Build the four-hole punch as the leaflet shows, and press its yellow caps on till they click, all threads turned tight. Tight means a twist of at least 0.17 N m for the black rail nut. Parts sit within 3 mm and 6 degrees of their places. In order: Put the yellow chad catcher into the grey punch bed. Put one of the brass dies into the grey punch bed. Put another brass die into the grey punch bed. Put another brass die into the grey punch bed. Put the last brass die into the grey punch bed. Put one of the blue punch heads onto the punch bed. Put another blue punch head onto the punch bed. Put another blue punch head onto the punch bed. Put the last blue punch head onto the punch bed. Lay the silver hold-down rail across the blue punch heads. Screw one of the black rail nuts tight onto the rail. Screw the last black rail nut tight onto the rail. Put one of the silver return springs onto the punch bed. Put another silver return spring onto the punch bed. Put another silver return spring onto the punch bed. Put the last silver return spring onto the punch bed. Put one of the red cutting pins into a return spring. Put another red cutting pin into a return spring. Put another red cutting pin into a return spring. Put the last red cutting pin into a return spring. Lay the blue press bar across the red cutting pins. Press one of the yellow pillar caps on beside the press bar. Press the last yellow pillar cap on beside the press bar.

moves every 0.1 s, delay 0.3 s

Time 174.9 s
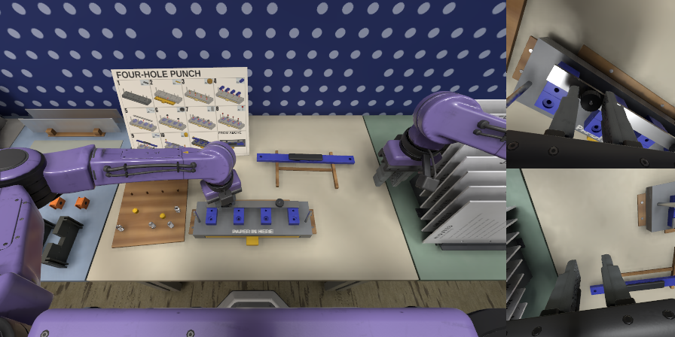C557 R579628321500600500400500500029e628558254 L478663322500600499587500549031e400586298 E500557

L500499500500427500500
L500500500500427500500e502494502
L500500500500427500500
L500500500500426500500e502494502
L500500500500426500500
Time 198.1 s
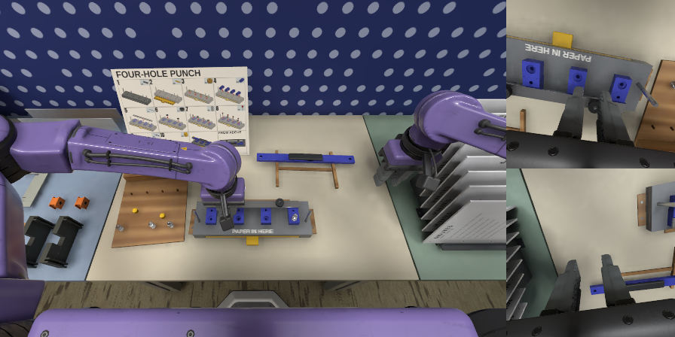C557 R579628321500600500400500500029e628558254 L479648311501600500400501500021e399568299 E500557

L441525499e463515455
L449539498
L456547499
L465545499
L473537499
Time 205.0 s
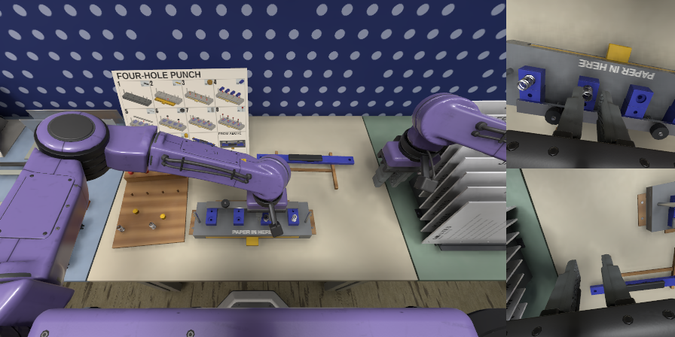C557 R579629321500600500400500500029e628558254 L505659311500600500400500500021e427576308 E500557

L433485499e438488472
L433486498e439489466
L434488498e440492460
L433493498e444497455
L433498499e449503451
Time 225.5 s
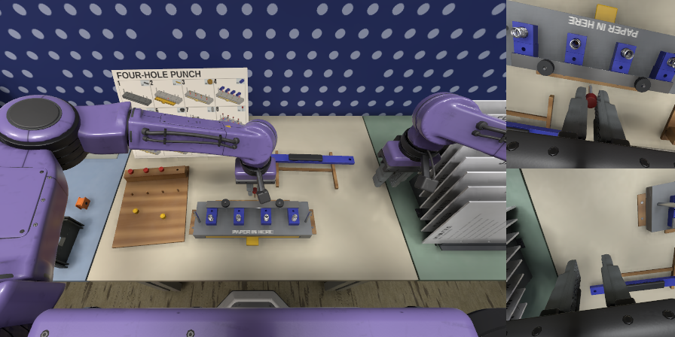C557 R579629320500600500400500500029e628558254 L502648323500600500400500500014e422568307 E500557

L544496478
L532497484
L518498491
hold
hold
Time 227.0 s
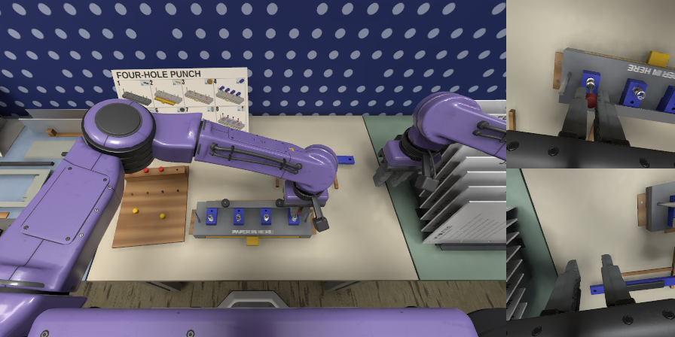C557 R579628321500600500400500500029e628559254 L528653311499600500400499500014e449570308 E500557

L499511500
L499510500
hold
hold
L500501500
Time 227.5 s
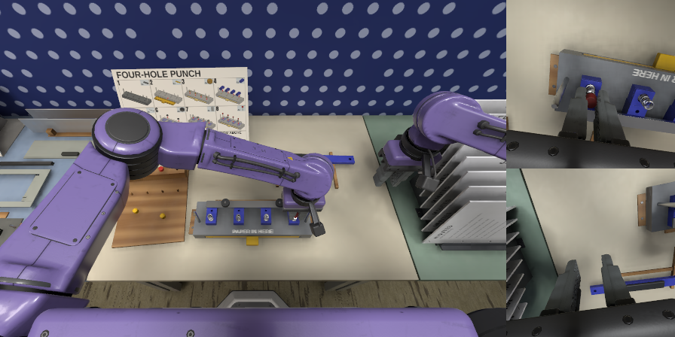C557 R579628321500600500400500500029e628559254 L528659311499600501400499500014e450575308 E500557

hold
hold
hold
L500501500500500500510
L499501500500500500509
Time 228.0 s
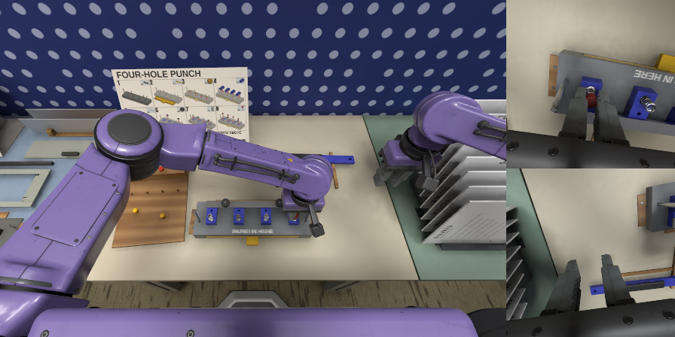C557 R579628321500600500400500500029e628559254 L528660311499600501400499500014e450575308 E500557

hold
hold
L500498500
L500490499
L498482501
L484481507e481489503
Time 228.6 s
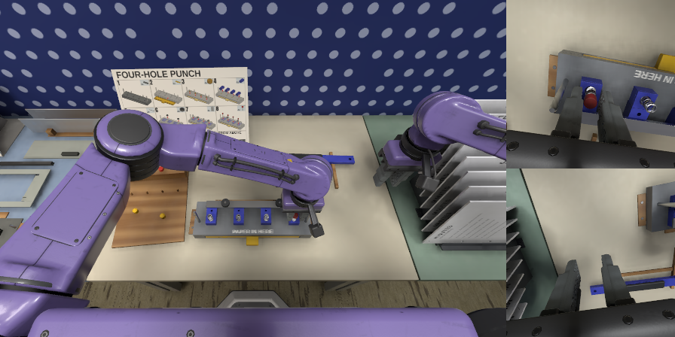C557 R579628321500600500400500500029e628559254 L528660311499600501400499500023e450575308 E500557

L467485514e466491504
L451493520e453496504
L442499523e448497501
L439504525e447499498
L438505525e447499494
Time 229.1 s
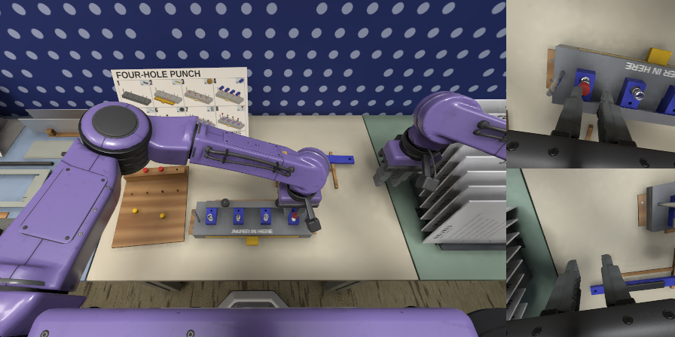C557 R579628321500600500400500500029e628559254 L521654314500600501400500500023e440571309 E500557

L439505525e448500491
L439505525e449503488
L439505525e451503485
L438505526e455502483
L438505525e458502482
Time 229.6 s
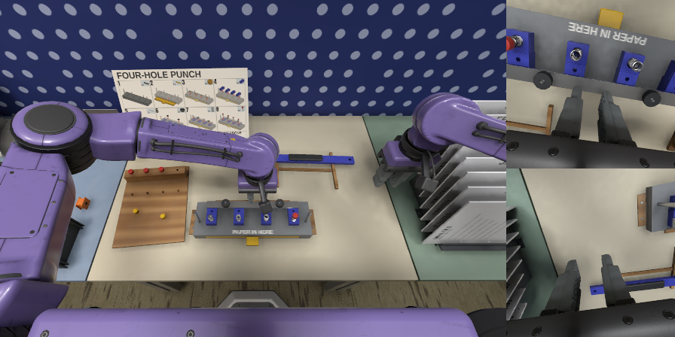C557 R579628320500600500400500500029e628559254 L496656324500600501400500500023e417571306 E500557

L439505525e461502480
L439504525e465504480
L439505525e467504479
L439505525499500500500e471503480
Re500502501 L439505525e475504481
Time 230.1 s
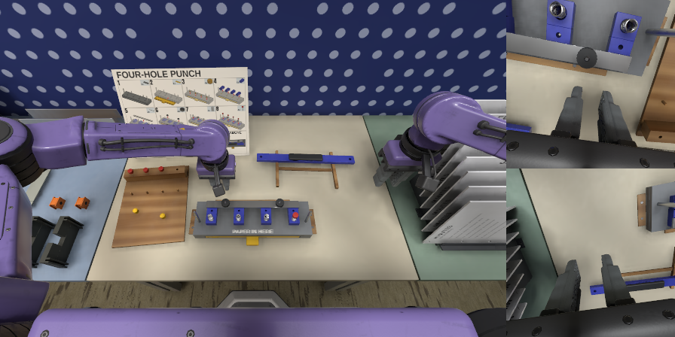C557 R579628321500600500400500500029e628559254 L472657334500600501400500501023e402572300 E500557

L439504526e479503483
Re500497500 L439504525e482504484
L441505525e486505487
L445504523e489506489
L454504518
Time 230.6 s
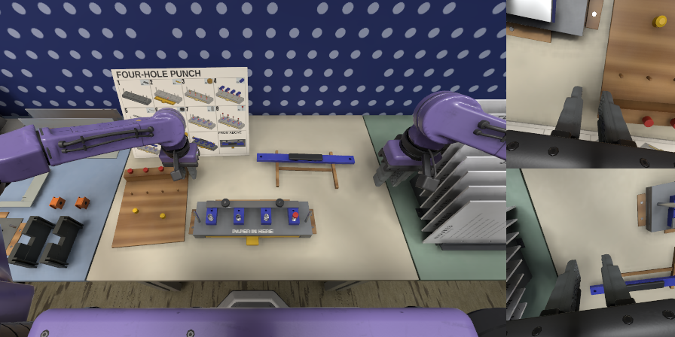C557 R579628321500600500400500500029e629559254 L443660347500600500400500501023e388574290 E500557

L466502514
L481501508
hold
hold
hold
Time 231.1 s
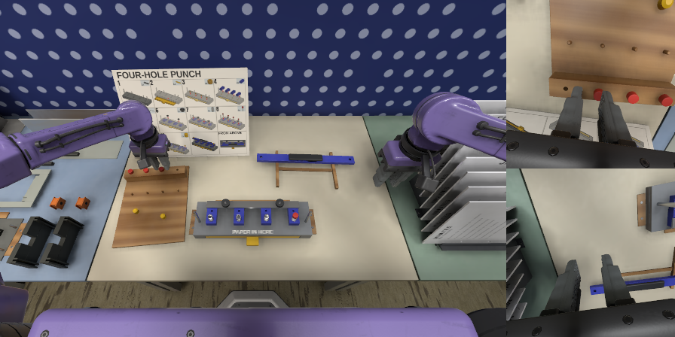C557 R579628321500600500400500500029e629559254 L423662355500600500400500501023e385576287 E500557

hold
L500508500
L500516500
L500521499
L500518500
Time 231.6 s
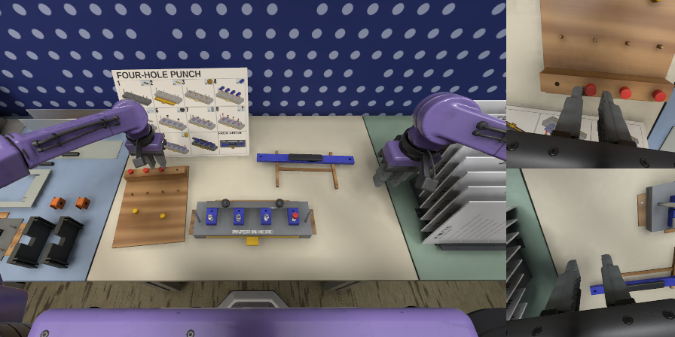C557 R579628321500600500400500500029e628559254 L422662356500600500400500500023e384576287 E500557

L500512500
hold
hold
hold
L500500499500500500477
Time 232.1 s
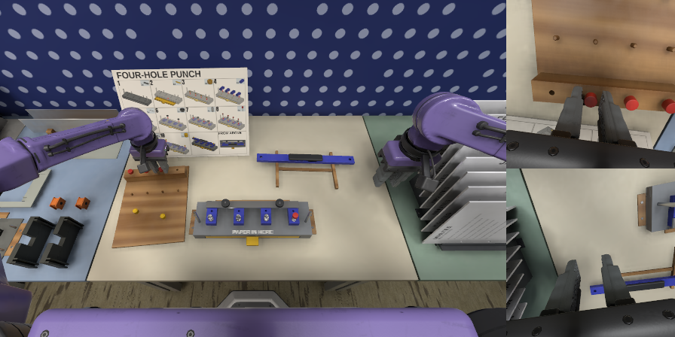C557 R579628321500600500400500500029e628559254 L422669356500600500400500501023e386578289 E500557

hold
hold
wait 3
L500490500
L500480500
L501468500e493489494
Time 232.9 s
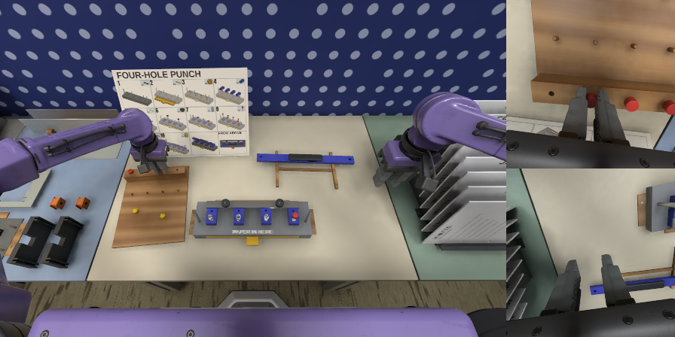C557 R579628321500600500400500500029e628559254 L422669355500600500400500501014e386578288 E500557

L504464497
L520469490
L538479481
L553487473e505492506
L559489470e508494508
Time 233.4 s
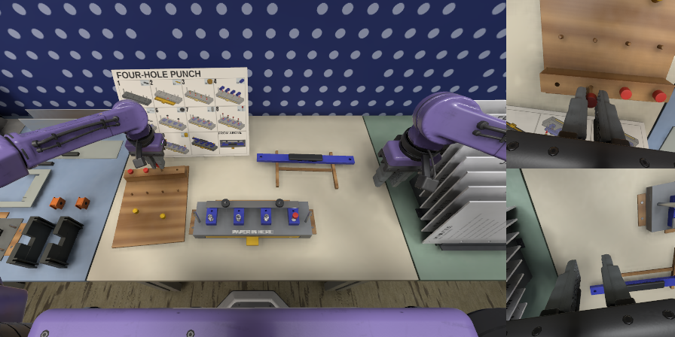C557 R579628321500600500400500500029e628559254 L422660355500600500400500500014e384575287 E500557

L560489469
L560489469
L560489469
L560489469e524491519
L560489469e526492519
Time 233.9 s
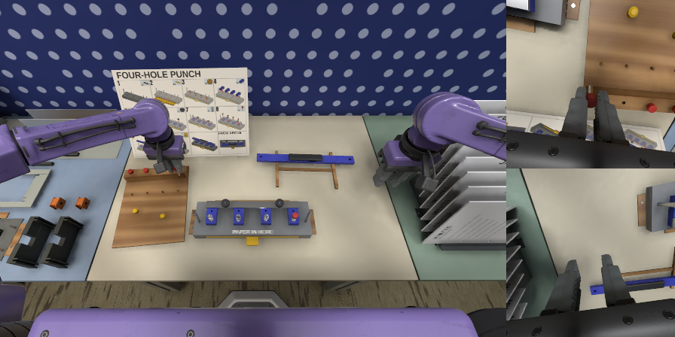C557 R579628321500600500400500500029e628559254 L442653345499600500400499500014e386571289 E500557

L560489469e530493520
L560490469e535492521
L560492468e539493521
L560495468e542495520
L560497469e548497519
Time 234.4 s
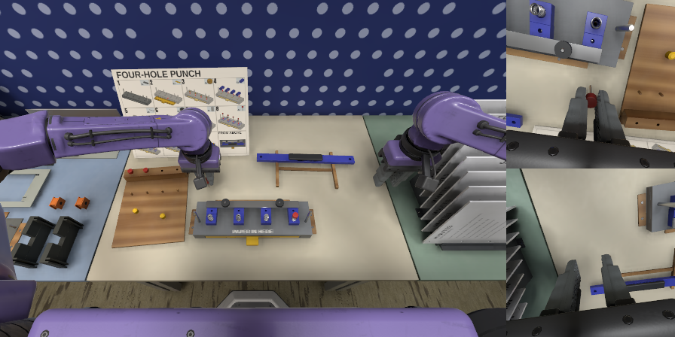C557 R579628321500600500400500500029e628559254 L468648332499600500400499500014e396566297 E500557

L560498470e548496516
L557499471e548496513
L546499476e541498509
L534499482e531501506
L518500490e517502503
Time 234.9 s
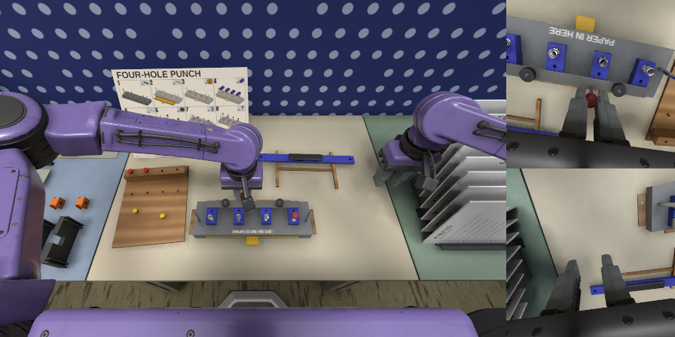C557 R579628321500600500400500500029e628559254 L494646318499600500400499500014e416564306 E500557

L508500496e508501501
hold
hold
hold
L500507500
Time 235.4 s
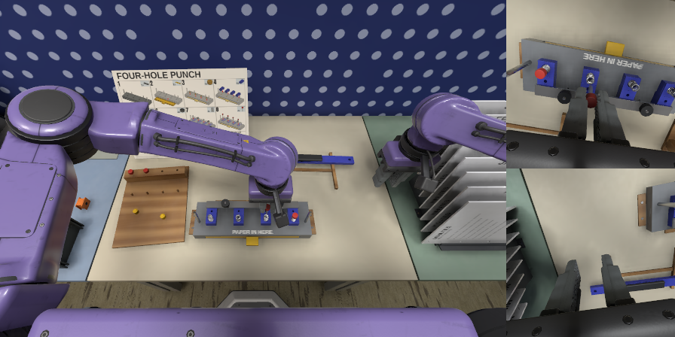C557 R579629321500600500400500500029e628559254 L508646311500600500400500500014e428564308 E500557

L499514500
L499523500
L499526501501500499500e501515501
Re500501500 L500524501e502516502
L500519500e502515501
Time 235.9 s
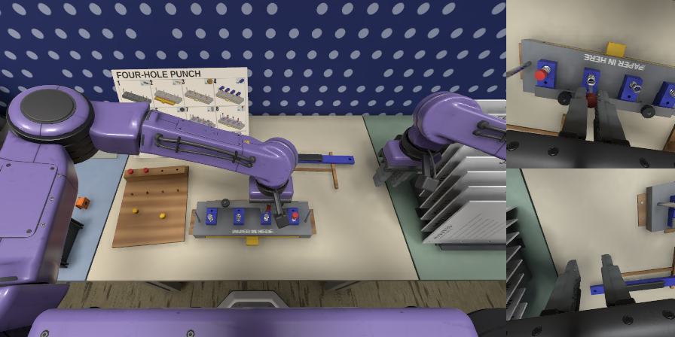C557 R579628321500600500400500500029e628559254 L508647311500600500400500500014e429565308 E500557

L500514500
L499513499
L499511500
L500510500
hold
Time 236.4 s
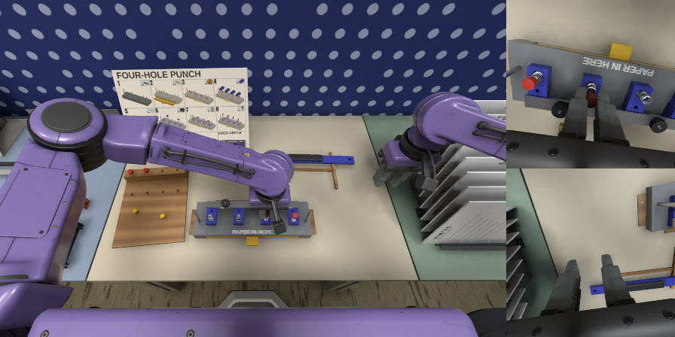C557 R579629321500600500400500500029e628559254 L508658311500600500400500500014e430572309 E500557

L500503500
hold
hold
L500501500500500501510
L500501500500500501509
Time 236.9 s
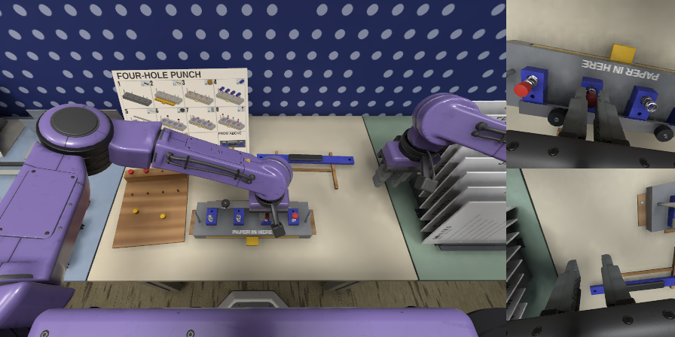C557 R579629321500600500400500500029e628559255 L508661311501600501400501500014e430573309 E500557

hold
hold
L499494500
L499485500
L490480504e485488498
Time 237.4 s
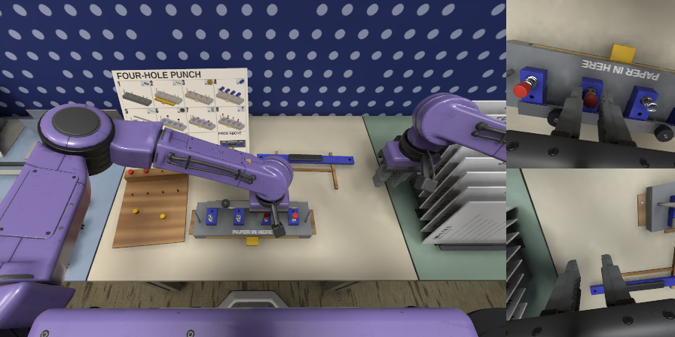C557 R579629321500600500400500500029e628559254 L508661311500600500400500500023e431573309 E500557

Re500501499 L474482511e471491496
L457489519e456494492
L445496524e448496488
L439503526e448502485
L437505527e450503482
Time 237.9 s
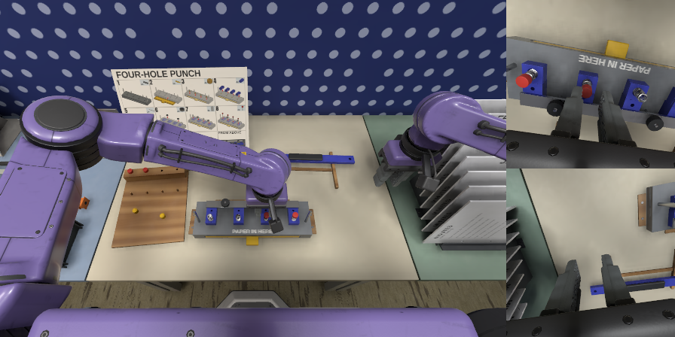C557 R579627321500600500400500500029e628558254 L502654313500600501400500500023e422568308 E500557

L437505527e452502479
L437506527e455503477
L438505527e459504476
L437505527e464505476
L437506527e466505475
